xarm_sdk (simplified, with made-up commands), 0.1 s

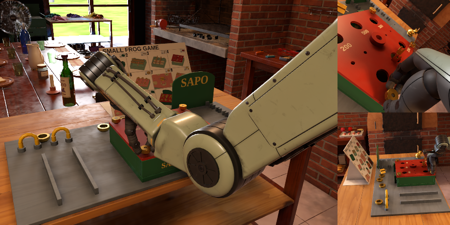R 660 156 114, 1 0 -100, 30 -95 1, 21, tips 18 34 149, 31 73 150, 7 74 149, -13 52 67. Base. Camera -43 308 522, 88 -27 -39, -28 -96 3
arm.set_servo_cartesian([660.2, 155.8, 113.5, 179.6, -0.4, 17.6])
arm.set_gripper_position(154)
arm.move_thumb(18.2, 33.7, 148.6)
arm.move_index(30.7, 72.9, 149.9)
arm.move_middle(7.4, 74.5, 149.3)
arm.move_ring(-13.5, 52.1, 67.0)
base.move(0.0, 0.0, 0.0)

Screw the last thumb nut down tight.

arm.set_servo_cartesian([659.2, 154.2, 113.2, 179.9, 0.1, 36.7])
arm.set_gripper_position(161)
arm.move_thumb(17.8, 34.0, 148.3)
arm.move_index(30.8, 74.0, 149.8)
arm.move_middle(7.4, 75.3, 149.1)
arm.move_ring(-13.5, 52.2, 66.9)
base.move(-0.1, 0.0, 0.0)
